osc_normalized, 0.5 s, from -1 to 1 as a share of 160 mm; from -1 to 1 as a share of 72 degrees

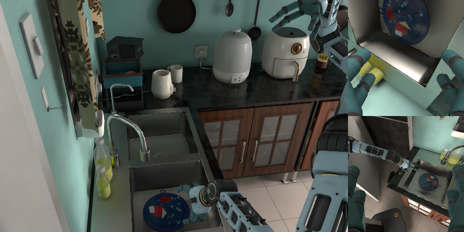R 320 -60 801, 21 82 -53, 95 -29 -8, 112, tips 19 -66 131, 19 66 131, -19 66 131, -19 -66 131. L 438 307 265, 59 -12 -80, -65 52 -56, 88, tips 19 52 131, 19 -52 131, -19 -51 131, -19 52 131. Camera 69 896 1106, 48 -67 -57, -81 -59 0

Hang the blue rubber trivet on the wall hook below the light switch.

[0.000, 0.000, 0.000, 0.000, 0.000, 0.000, -1.00, 0.000, 0.000, 0.000, 0.000, 0.000, 0.000, 0.000, 0.000, 0.000, 0.000, 0.000, 0.000, 0.081, -0.120, -0.134, 0.309, -0.005, -0.306, -0.58, 0.000, 0.000, 0.000, 0.000, 0.000, 0.000, 0.000, 0.000, 0.000, 0.000, 0.000, 0.000]
